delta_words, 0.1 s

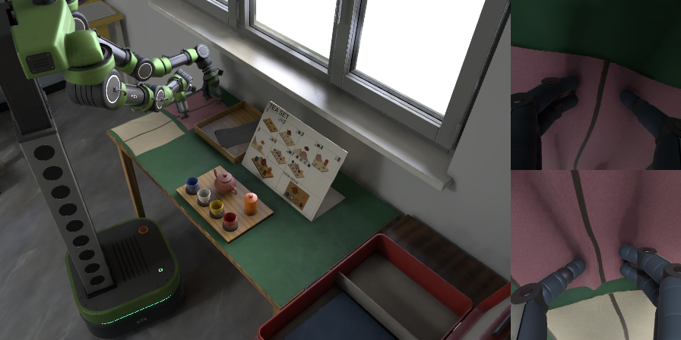R -353 1320 1789, 0 100 0, 49 0 -87, 36, tips 0 -20 146, 12 33 147, -12 34 147. L -211 1320 1906, -1 100 0, 76 1 -66, 45, tips 0 35 146, 12 -27 147, -12 -27 147. Base. Camera 1338, 0 69 73, 100 0 0

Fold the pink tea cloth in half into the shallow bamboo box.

R down 3 near 1 tipaway 0 close 18t500507500i500499500m500499501 L down 4 near 1 tipaway 0 close 5t500499500i500507500m500501500 B500500500
